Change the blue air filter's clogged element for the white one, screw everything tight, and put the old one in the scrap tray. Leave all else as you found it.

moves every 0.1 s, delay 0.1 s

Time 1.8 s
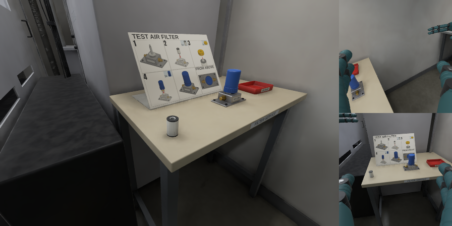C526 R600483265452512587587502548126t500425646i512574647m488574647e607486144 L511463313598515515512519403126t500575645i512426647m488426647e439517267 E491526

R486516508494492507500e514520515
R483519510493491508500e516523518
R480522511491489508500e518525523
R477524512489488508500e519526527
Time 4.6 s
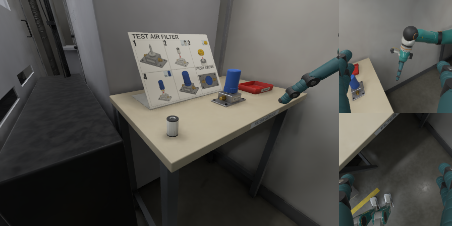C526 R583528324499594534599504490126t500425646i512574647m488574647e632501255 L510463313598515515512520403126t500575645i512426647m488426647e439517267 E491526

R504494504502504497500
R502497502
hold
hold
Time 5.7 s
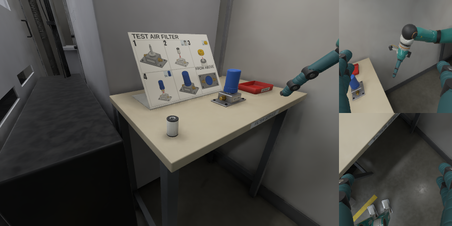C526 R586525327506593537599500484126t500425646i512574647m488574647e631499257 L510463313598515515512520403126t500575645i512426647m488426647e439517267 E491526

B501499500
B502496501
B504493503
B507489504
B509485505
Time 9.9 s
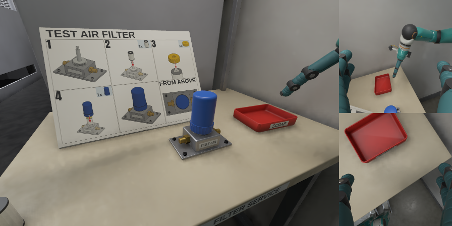C526 R584525319507593537598500482126t500425646i512574647m488574647e629500249 L509463307598515513510520402126t500575645i512426647m488426647e437517262 E491526

E534535
E539540
hold
hold
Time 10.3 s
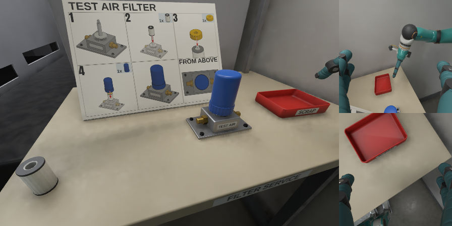C532 R594519314511593535595500470126t500425646i512574647m488574647e630494239 L518457310599515501498520402126t500575645i512426647m488426647e441511275 E498534

hold
hold
hold
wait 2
L501502500505501502500t500494500i500506500m500506500
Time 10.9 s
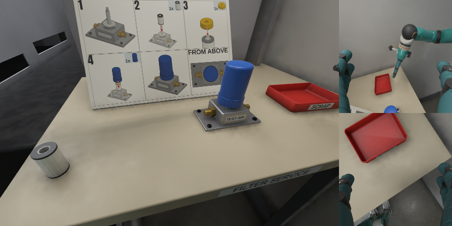C536 R598522309512593535595500468126t500425646i512574647m488574647e631496233 L521460308599515498495520402126t500575645i512426647m488426647e443514275 E500535

L502505501511502504500t500488500i500512500m500512500
L503510502521504507500t500489500i500512500m500512500
L504514503530507511500t500490500i500511500m500511500
L505517504536510514500t500493500i500511500m500511500
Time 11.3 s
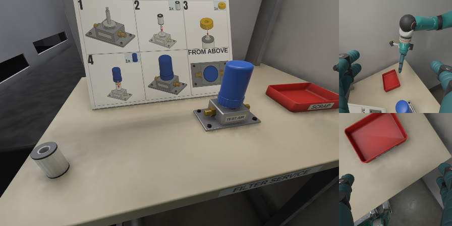C536 R598522309512593535595500468126t500425646i512574647m488574647e631496233 L522463309597523498488542410108t500563646i512438647m488438647e442512276 E500535

L506520504540514515500t500494500i500511500m500511500
L506521503542517515500t500495500i500504500m500504500
L506520504541519515500t500494500i500504500m500504500
L506520504540522516500t500493500i500504500m500504500
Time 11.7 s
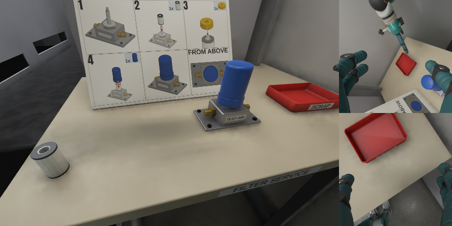C536 R598522309512593535595500468126t500425646i512574647m488574647e631496233 L524472310589546498458579455090t500556646i512448647m488448647e438505281 E500535

L506521504538525516500t500496500i500507500m500507500
L506521504536527516500t500501500i500502500m500502500
L506520504534529516500t500498500
L507521504533532516500t500489500i500508500m500508500
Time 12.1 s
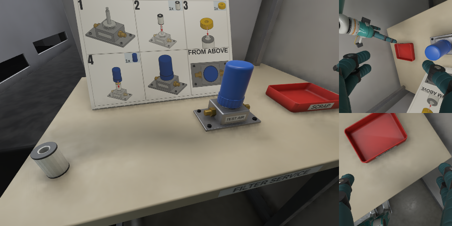C536 R598522309512593535595500468126t500425646i512574647m488574647e631496233 L527482312574567498435572523082t500552646i512453647m488453647e437495285 E500535

L507521504531534516500t500497500i500499500m500499500
L507521504528535516500
L507521503526536516500
L507521503523538516500t500502499
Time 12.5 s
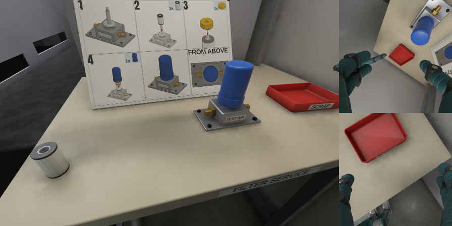C536 R598522309512593535595500468126t500425646i512574647m488574647e631496233 L529492314554584498450534580077t500548646i512453647m488453647e441486288 E500535

L507521504521541516500
L507521504519542516500
L507521504516542516500
L508521504513544516500
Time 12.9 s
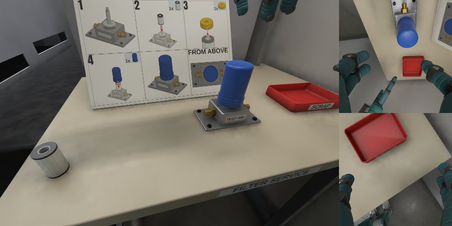C536 R598522309512593535595500468126t500425646i512574647m488574647e631496233 L532502315531595499506499600080t500549645i512452647m488452647e450477289 E500535

L508521503510543516500
L506520503507539515500
L505517503504534512500
L504511502502524508500
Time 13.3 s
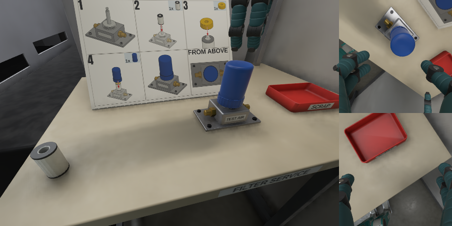C536 R598522309512593535595500468126t500425646i512574647m488574647e631496233 L534512317505600499568497573080t500549645i512452647m488452647e465470287 E500535

L503507501501515505500
L501503501501508503500
hold
L500500500
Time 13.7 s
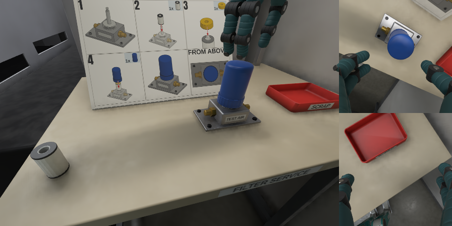C536 R598522309512593535595500468126t500425646i512574647m488574647e631496233 L535514318500600500578500562080t500549645i512452647m488452647e469469286 E500535

hold
hold
L500502502
L499505505
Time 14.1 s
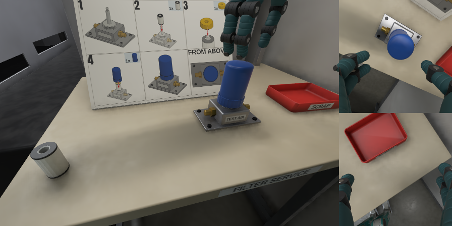C536 R598522309512593535595500468126t500425646i512574647m488574647e631496233 L535514318500600500578500562080t500549645i512452647m488452647e469469286 E500535

L499510508
L499515509t500495501i500504500m500503500
L499518509t500494501m500504500
L499519507t500495500i500504500m500504500
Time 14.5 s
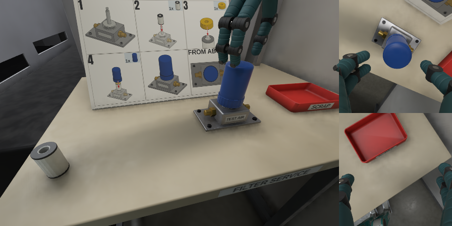C536 R598522309512593535595500468126t500425646i512574647m488574647e631496233 L534519321500600500578500562076t500547646i512454647m488453647e470470285 E500535

L500518504i500505500m500504500
L500516501t500497500m500505500
L500511500t500496500i500505500
L500507500t500496500i500505500m500505500
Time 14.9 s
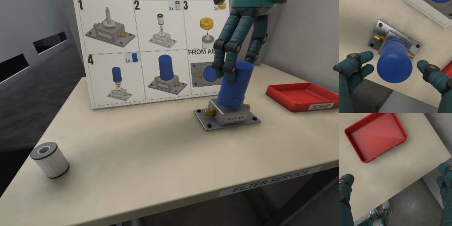C536 R598522309512593535595500468126t500425646i512574647m488574647e631496233 L534527322500600500578500562066t500542646i512459647m488459647e470474285 E500535

L500503500t500495500i500505500m500505500
Li500502500m500502500
Lt500487498i500510499m500510499
L500500500t500496499i500503499m500503499
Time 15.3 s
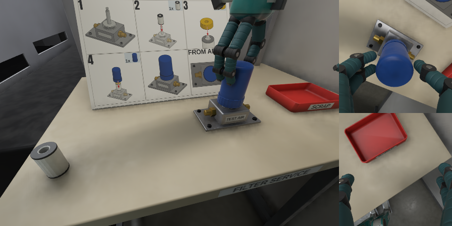C536 R598522309512593535595500468126t500425646i512574647m488574647e631496233 L534528323500600500578500562057t500537646i512463647m488463647e470475285 E500535

Lt500488497i500511498m500511498
Lt500478494i500517496m500518496
Lt500471490i500523494m500523494
Li500521494
Lt500471489i500523494m500524494
